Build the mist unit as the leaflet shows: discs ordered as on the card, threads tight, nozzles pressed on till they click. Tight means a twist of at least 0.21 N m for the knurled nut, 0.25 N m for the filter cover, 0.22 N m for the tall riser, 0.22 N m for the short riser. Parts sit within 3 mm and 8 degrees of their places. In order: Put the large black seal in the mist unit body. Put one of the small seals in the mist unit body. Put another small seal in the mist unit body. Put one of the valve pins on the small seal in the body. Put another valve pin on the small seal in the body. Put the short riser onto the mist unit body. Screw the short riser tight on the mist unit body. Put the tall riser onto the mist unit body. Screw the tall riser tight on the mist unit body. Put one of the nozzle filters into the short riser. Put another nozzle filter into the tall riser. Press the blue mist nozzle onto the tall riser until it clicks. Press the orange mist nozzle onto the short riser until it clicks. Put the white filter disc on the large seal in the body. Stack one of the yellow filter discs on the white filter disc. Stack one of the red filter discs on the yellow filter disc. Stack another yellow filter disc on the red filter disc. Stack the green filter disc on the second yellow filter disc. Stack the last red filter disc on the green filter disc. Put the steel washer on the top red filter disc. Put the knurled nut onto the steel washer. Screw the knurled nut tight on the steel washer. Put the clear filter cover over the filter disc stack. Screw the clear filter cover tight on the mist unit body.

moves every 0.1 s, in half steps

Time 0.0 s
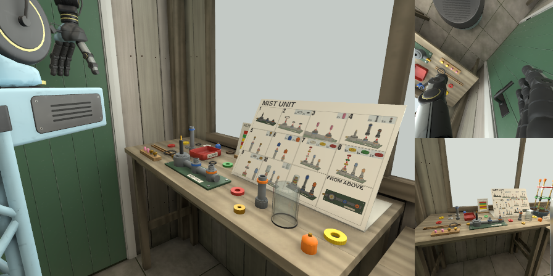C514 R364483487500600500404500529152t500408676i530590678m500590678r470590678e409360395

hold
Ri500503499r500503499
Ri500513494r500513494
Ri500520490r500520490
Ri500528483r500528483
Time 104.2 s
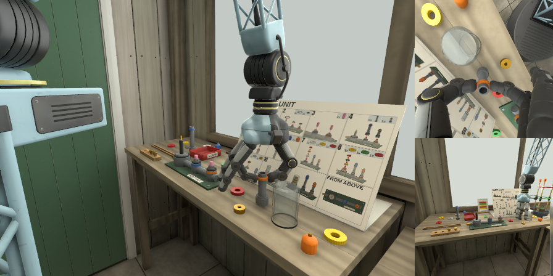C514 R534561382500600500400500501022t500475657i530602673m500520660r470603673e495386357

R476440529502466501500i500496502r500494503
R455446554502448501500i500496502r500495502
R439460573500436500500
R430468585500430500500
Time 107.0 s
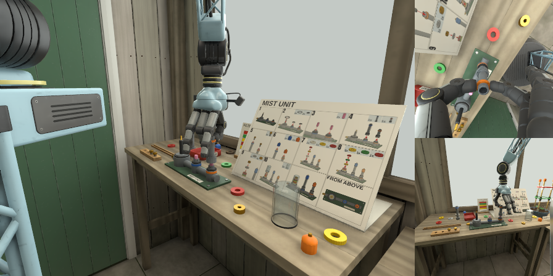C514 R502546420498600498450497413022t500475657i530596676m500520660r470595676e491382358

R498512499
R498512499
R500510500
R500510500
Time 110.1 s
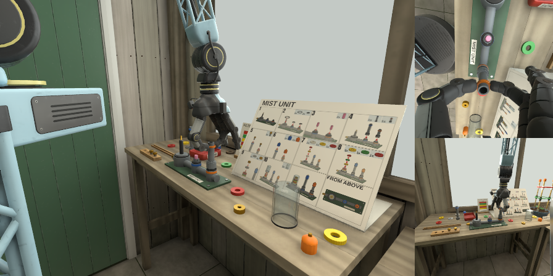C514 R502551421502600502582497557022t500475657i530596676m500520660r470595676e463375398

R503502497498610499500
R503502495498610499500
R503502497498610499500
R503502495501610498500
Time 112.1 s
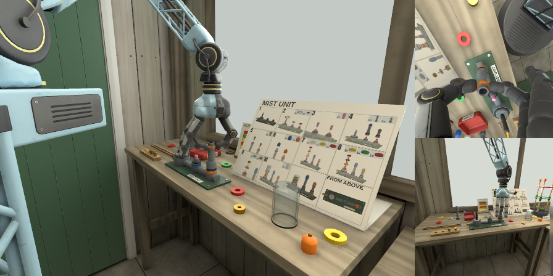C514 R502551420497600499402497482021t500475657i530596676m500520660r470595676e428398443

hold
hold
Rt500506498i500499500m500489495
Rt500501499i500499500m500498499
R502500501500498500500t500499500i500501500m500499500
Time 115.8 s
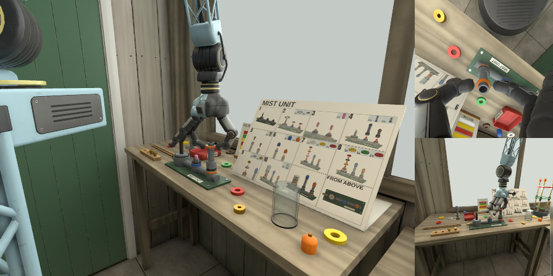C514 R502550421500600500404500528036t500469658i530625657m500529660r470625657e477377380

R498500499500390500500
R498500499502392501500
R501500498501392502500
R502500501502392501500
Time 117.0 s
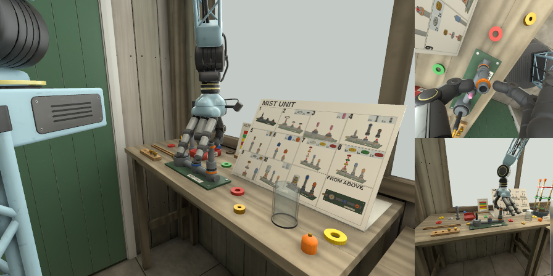C514 R502551420500600500450500413034t500470658i530625657m500527660r470625657e489382365

R500500500500504500500m500495500
Rt500503500m500495500
R498500499500502500500t500499500m500495500
R498500499500502500500m500499500
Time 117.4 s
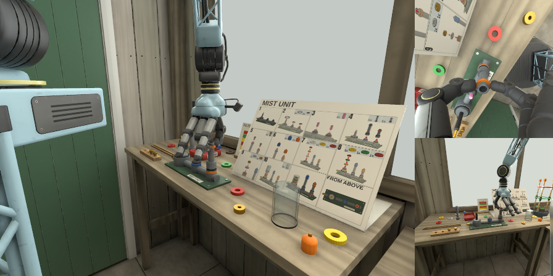C514 R502551420500600500448500414025t500473658i530625657m500522661r470625657e489381365

R500500500500510500500t500502498i500498502m500494497r500497503
R499500502500544500500t500507497i500494505m500489494r500494505
R499500502500582500500t500509496i500493506m500486492r500493506
R499500502500602500500i500492506r500492506
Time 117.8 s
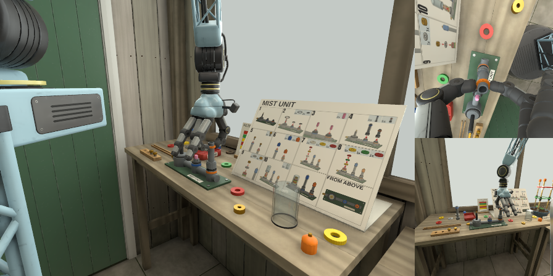C514 R502551420500600500424500436023t500474657i530620661m500520659r470620661e486380369

R499500502498608499500t500509496i500492506m500485493r500492506
R500500500498610499500i500492506r500492506
R500498500498610499500i500492505r500492505
R500498500500610500500i500492505r500492505e465490545
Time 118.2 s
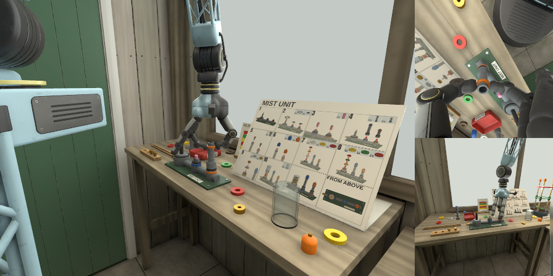C514 R502551421500600500401500513022t500475657i530611668m500520659r470611668e479377379

R502500501500610500500i500492505r500492505
R502500501498610499500i500492505r500492505
R502500499498610499500i500492504r500492505
R502500499498610499500r500493504
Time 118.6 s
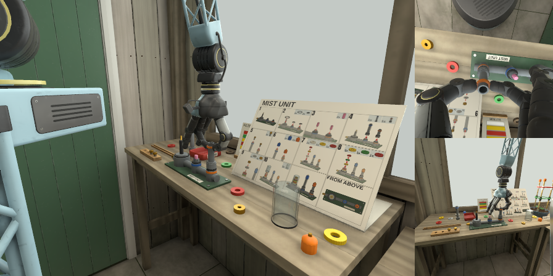C514 R502551421500600500444500583022t500475657i530601674m500520659r470601673e472376388

R502500499500610500500
R502500499500610500500t500508497i500496502
R501500496498610499500
R501500496498610499500
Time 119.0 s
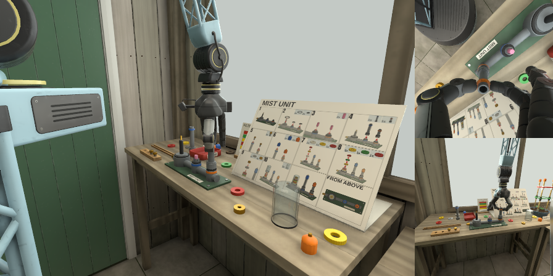C514 R502551421500600500525500597022t500475657i530596676m500520659r470597676e466376395

R501500496500610500500
R501500496500610500500
R501500496500610500500
R501500496498610499500
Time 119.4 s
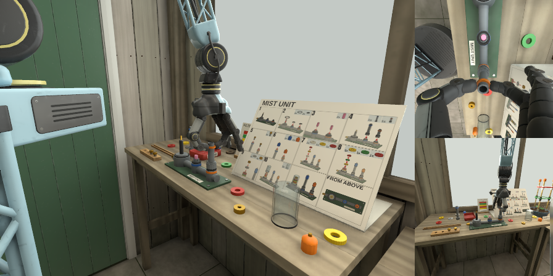C514 R502551421500600501589500546022t500475657i530595677m500520659r470597676e460376403

R501500496500610500500
R499500496500608500500
R499500496500608500500
R499500496498608499500
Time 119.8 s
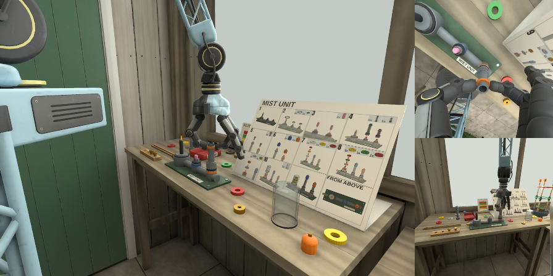C514 R502551421500600501594500465022t500474657i530595677m500520659r470597676e453378412

R499500496498606499500
R499500496500602500500
R499500496500600500500
R499500496498600499500
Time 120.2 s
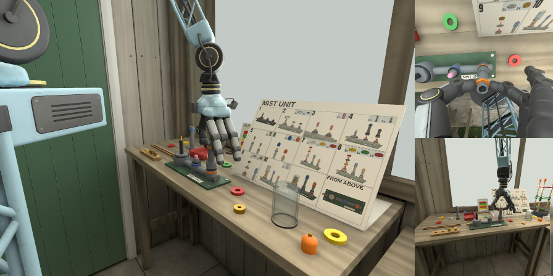C514 R502551421500600501541501409022t500474658i530595677m500519659r470597676e445381421

R499500498498598499500
R499500498499594498500e461526546
R499500498501592498500
R501500498500592500500
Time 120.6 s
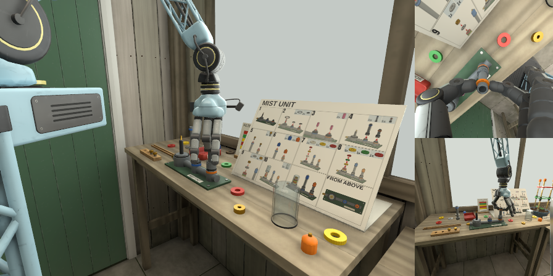C514 R502551421501600500469501405022t500474658i530595677m500519660r470597676e437386430

R501500496500590500500
R501500498498588499500
R501500498498588499500
R501500498500588500500e469534537
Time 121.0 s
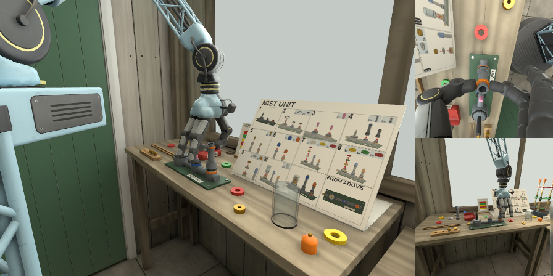C514 R502551421501600500416500446022t500474658i530595677m500520660r470597676e430392438

R501500498500582500500
R501500496500550500500
hold
hold
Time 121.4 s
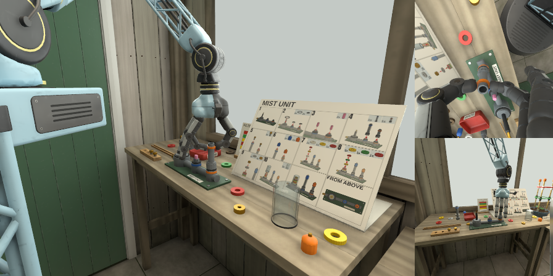C514 R502551421501600500402501483022t500475658i530595677m500520660r470597676e427396442

R501500496498498501500
hold
hold
R500500500500500500500
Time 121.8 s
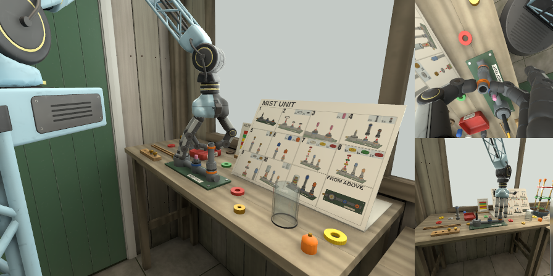C514 R502551421500600499402500482022t500475658i530595677m500520660r470597676e426397443

hold
hold
hold
R501500496t500508496m500487494
R502500494499496502500t500503499m500494498
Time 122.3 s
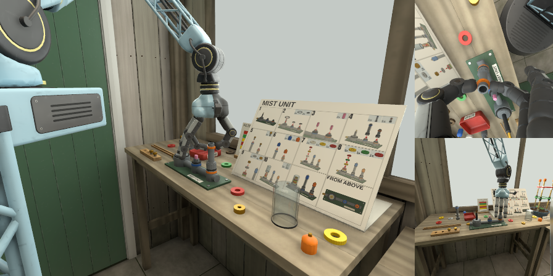C514 R502551421501600500401501483022t500475658i530595677m500520660r470597676e426397443

R502500494499494502500t500499500m500499500
R501500496500488500500m500500499
R501500496500460500500t500499500m500500499
R501502496499428502500t500499500m500500499
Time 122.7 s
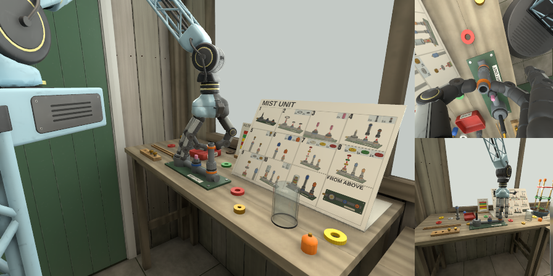C514 R502551421501600500405501470026t500473658i530595677m500522660r470597676e428395441

R501502498499412502500t500497500m500501500
R499500498499410502500t500493500i500507497m500506500r500507497e527474468
R498500499499410502500t500493500i500517491m500508500r500516491
R500500500499410502500t500496500i500521487m500505500r500515490
